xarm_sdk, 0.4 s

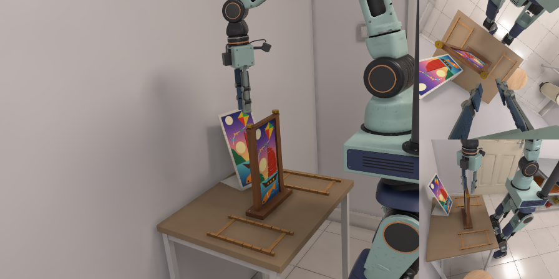R 427 114 401, 1 0 -100, -78 63 0, 39. Base. Camera -257 1105 703, 61 -72 -32, -78 -61 -12
arm.set_servo_cartesian([426.6, 113.6, 401.4, -179.8, 0.3, -128.9])
arm.set_gripper_position(238)
base.move(0.0, 0.0, 0.0)

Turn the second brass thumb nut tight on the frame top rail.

arm.set_servo_cartesian([427.0, 123.2, 413.4, -179.9, 0.2, -128.8])
